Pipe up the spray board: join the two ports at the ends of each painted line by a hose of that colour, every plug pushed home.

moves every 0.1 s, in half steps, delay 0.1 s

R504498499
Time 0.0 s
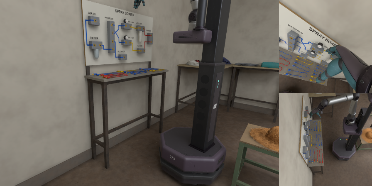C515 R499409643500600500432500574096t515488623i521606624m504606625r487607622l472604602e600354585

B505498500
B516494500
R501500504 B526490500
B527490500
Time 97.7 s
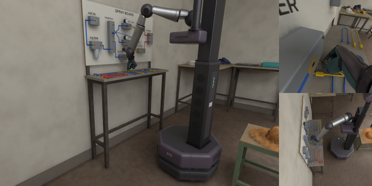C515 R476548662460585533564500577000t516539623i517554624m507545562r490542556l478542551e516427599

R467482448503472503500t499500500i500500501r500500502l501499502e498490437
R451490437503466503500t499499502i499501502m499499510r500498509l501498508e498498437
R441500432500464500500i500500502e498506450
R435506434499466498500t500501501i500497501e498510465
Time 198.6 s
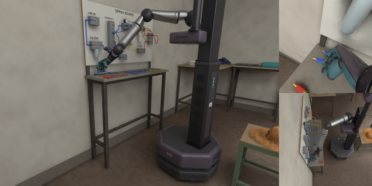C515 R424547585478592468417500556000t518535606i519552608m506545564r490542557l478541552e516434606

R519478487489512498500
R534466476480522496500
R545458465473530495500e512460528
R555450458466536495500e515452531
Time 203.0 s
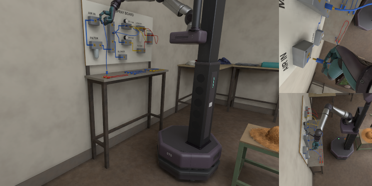C515 R427449580415533458525594523000t517535607i519552608m506545563r490543556l478542551e543392631

R500498506493492492500
R499500509490490489500
R497500510489488487500
R497500510488488485500
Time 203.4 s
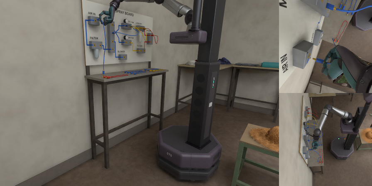C515 R427450581418535454528594521000t517535607i519552608m506545563r490543556l478542551e542394632

R497500510489488487500
R497498510490492491500
R495498510
R493498511
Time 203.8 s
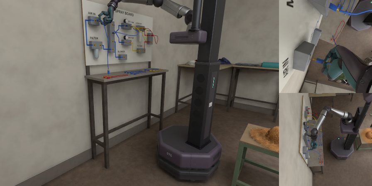C515 R426450582424538448534593518000t517535607i519552608m506545563r490543556l478542551e540400634

R491498510
R492498509
R492498509
R494496508
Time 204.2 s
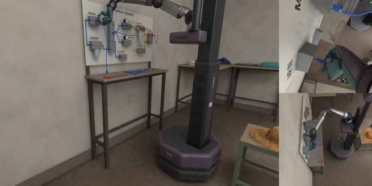C515 R424450583424538447534592517000t517535607i519552608m506545563r490543556l478542551e538402634

R494498508
hold
Rt502507497i502493496
hold
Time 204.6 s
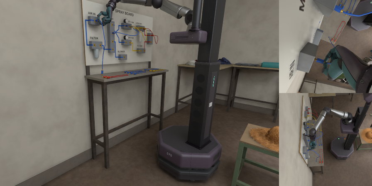C515 R423450584424538447534592517000t516536606i519552608m506545563r490543556l478542551e538403634

Rt502508496i501492495
Rt502509495i499491494
Rt502510495i499490494
hold
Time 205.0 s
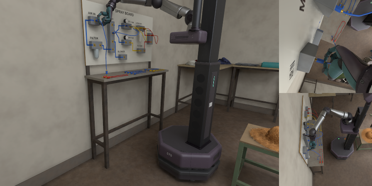C515 R423450584424538447534592517000t516536606i521552608m506545563r490543556l478542551e538403634

R498496507501504502500t503514492i500487491
R494494508503516503500t505520487i503481485
R489492512504524505500t505522486i503480484
R487492517504522505500i504480484
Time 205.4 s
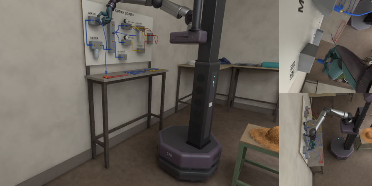C515 R423450584422538450534593516000t515536606i519552608m506545563r490543556l478542551e538402634

R485492524
R484494529t506522485
R486494532
R483494537
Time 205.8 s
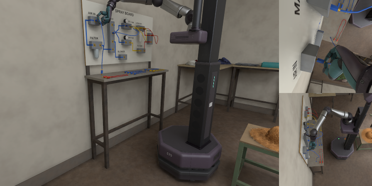C515 R422449584418537456534593515000t514537607i519552608m506545563r490543556l478542551e538400632

R480494541
R480496541
hold
hold
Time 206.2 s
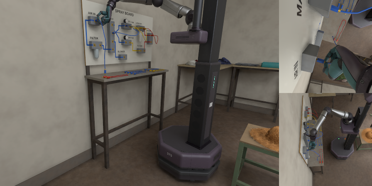C515 R422449585419537455534593515000t514538607i519553608m506545563r490543556l478542551e538401632

hold
hold
hold
hold
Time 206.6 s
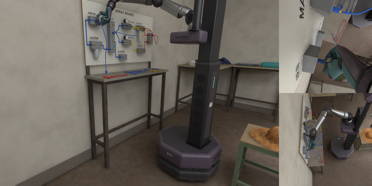C515 R421449586419537456534593515000t514538607i519553609m506545563r490543556l478542551e537401632

hold
hold
hold
hold
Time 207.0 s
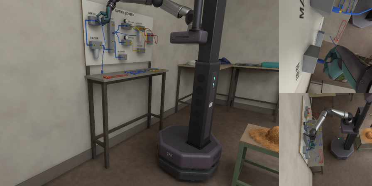C515 R421449586419537456534593515000t514538607i519553609m506545563r490543556l478542551e537401632

hold
hold
hold
hold
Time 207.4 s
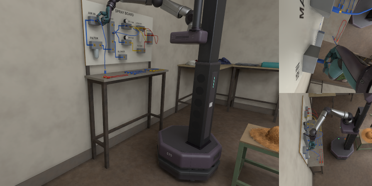C515 R421449586418537456534593515000t514538607i519553609m506545563r490543556l478542551e537401632

hold
hold
hold
hold
